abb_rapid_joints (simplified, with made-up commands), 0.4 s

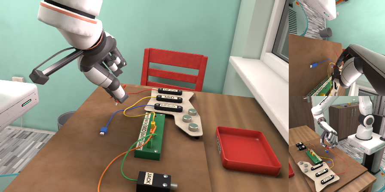R joints 19 10 121 -106 -87 20, 508 38 854, 50 33 -80, -59 80 -5, 0, tips 25 50 155, 26 79 157, 9 64 89, -14 61 80, -31 59 72. Torso joints 397. Base. Camera 645 -515 1106, -12 91 -40, 99 15 6
MoveAbsJ [19.1,10.5,121.4,-106.1,-86.5,20.4], v10, fine, tool0;
g_MoveTo 0.3;
Set_thumb [24.5,50.2,154.8];
Set_index [25.8,79.4,157.0];
Set_middle [9.2,64.0,89.0];
Set_ring [-14.3,60.9,79.5];
Set_little [-31.1,59.2,72.3];
Set_torso [396.6];
Set_base [0.0,0.0,0.0];

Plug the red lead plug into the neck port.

MoveAbsJ [22.4,8.7,128.6,-91.6,-78.7,6.2], v150, fine, tool0;
Set_thumb [25.7,59.1,150.7];
Set_index [27.2,72.0,153.3];
Set_middle [9.2,64.1,89.0];
Set_ring [-14.9,61.0,79.6];
Set_little [-30.4,58.8,72.4];
Set_base [-0.1,0.0,0.0];
